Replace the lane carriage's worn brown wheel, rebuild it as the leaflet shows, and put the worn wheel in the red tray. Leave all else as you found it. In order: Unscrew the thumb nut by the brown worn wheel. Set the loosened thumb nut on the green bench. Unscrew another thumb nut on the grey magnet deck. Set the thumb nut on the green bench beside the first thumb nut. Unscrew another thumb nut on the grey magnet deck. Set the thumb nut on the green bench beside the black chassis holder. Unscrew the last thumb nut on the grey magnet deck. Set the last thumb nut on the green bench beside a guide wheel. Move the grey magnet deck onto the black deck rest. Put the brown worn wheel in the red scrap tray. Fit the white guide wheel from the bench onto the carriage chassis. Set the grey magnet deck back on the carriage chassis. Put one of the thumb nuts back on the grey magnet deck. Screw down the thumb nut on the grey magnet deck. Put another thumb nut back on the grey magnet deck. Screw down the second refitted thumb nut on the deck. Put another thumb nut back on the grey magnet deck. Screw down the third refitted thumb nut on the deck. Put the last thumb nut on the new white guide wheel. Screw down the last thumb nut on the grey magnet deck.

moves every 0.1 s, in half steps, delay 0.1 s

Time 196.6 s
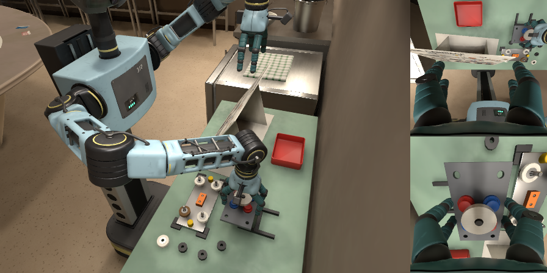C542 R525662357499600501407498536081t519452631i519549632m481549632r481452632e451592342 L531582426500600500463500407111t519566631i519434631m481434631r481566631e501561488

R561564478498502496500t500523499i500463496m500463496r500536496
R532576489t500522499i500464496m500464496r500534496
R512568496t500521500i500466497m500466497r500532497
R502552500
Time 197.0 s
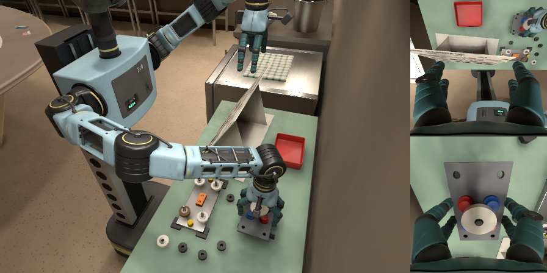C542 R533673355499600501407499537082t519452631i519549632m481549632r481452632e458600349 L531582426500600500463500407111t519566631i519434631m481434631r481566631e501561488

R498530500t500520500i500467497m500467497r500531497
hold
Rt499521500i500465497m500465497r500533497
hold
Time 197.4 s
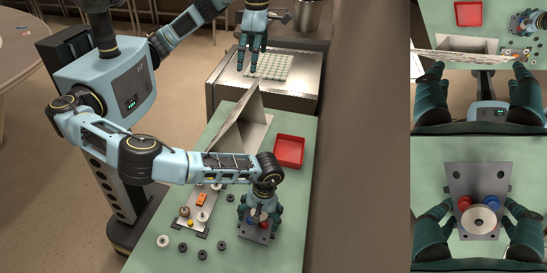C542 R533677354500600500407500537082t519451631i519549632m481549632r481452632e458602349 L531582426500600500463500407111t519566631i519434631m481434631r481566631e501561488

hold
Rt500511500i500482500m500482500r500517500
Rt501500500i500501500m500500499r500499500
R498496502t501498500i500502500m500502500r500498500
R498492502t500496500i500504500m500504500r500496500
R498468502t500492500i500507500m500507501r500493500
R498448502t500492500i500508500m500507500r500492500e500474500
R496450500t500495500i500504500m500503500r500495500e502474500
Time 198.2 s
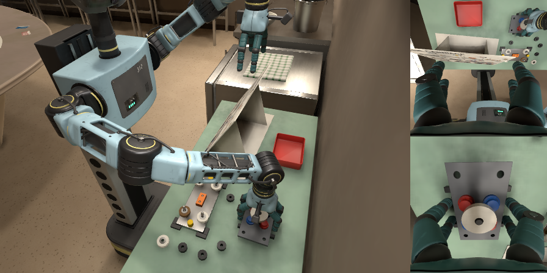C542 R533675354500600500407500537094t519445631i519555632m481556632r481446632e458601348 L531582426500600500463500407111t519566631i519434631m481434631r481566631e501561488

R496466500t500499500r500498499
hold
hold
hold
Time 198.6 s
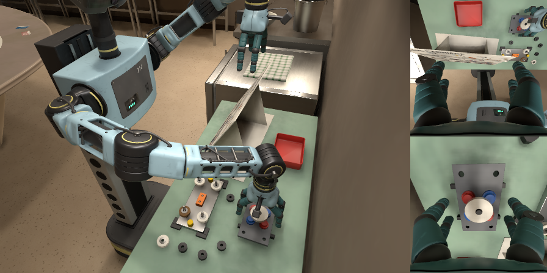C542 R533670354500600500407500537100t519442631i519558632m481557631r481443631e457598348 L531582426500600500463500407111t519566631i519434631m481434631r481566631e501561488

hold
R498470502t500512500i500489499m500489499r500512500
R490446504502500500500
R452442508508502498500t500512500i500490500m500489500r500512500
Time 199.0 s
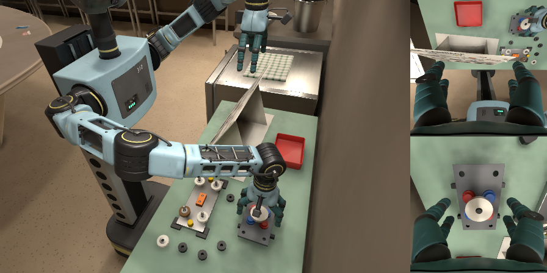C542 R533667354500600500407500537084t519451631i519551631m481550631r481450631e457597348 L531582426500600500463500407111t519566631i519434631m481434631r481566631e501561488

R405454515514504495500t500512500i500489500m500488500r500512500e413460415
R365474519520508493500t500512500i500488500m500487500r500512500
R343484522524508491500t500512500i500489500m500488500r500512500
R335492524526508491500t500510500i500489500m500488500r500512500
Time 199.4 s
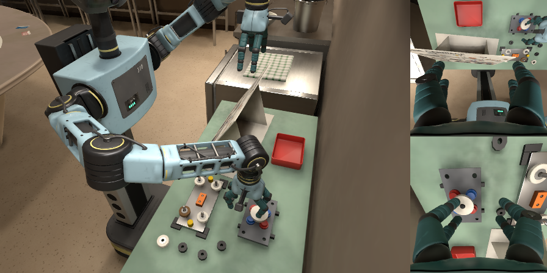C542 R517661357505600508408501540058t519464631i519539631m481537631r481463631e441591334 L531582426500600500463500407111t519566631i519434631m481434631r481566631e501561488

R335494526526508491500t500505500i500494500m500495500r500505500e341510422
R337496526526508491500t500504500i500495500m500495500r500505500e338516440
R341502528524508493500i500495500
R359522527522506495500t500505499i500493499m500492499r500508499
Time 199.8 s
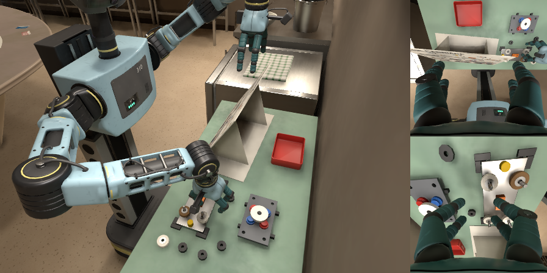C542 R493661360512597520410502544045t519471631i519532631m481530631r481470631e416593323 L530582426500600500463500407111t519566631i519434631m481434631r481566631e501561488

R387540522518506495500t500501500i500497500m500499500r500501500
R425540515t500499500
R460526511508502500500
Rm500501500r500499500
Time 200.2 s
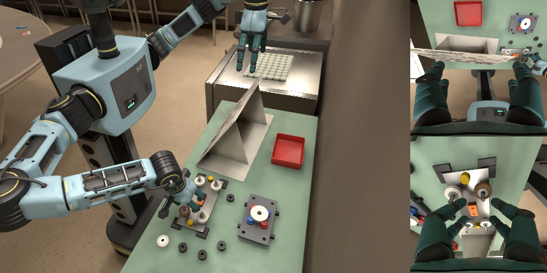C542 R479666363515595527412501547042t519471631i519529631m481529631r481471631e401598321 L530582426500600500463500407111t519566631i519434631m481434631r481566631e501561488

hold
hold
hold
R498506500
R498514500
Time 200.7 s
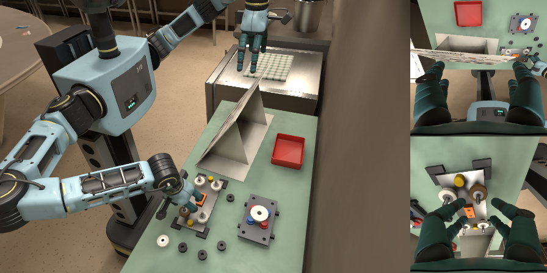C542 R478666364514595528412500547042t519471631i519529631m481529631r481471631e400599321 L530582426500600500463500407111t519566631i519434631m481434631r481566631e501561488

R498520500
R498522502
R498522502
R498520502
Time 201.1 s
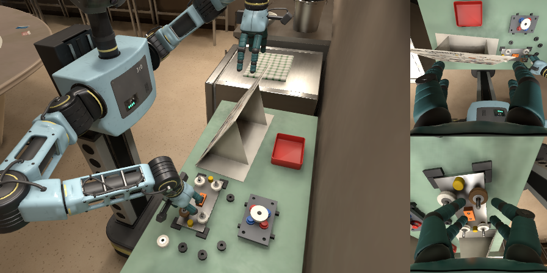C542 R478669363514595528412499547042t519471631i519529631m481529631r481471631e401599321 L530582426500600500463500407111t519566631i519434631m481434631r481566631e501561488

R498514502
hold
hold
hold
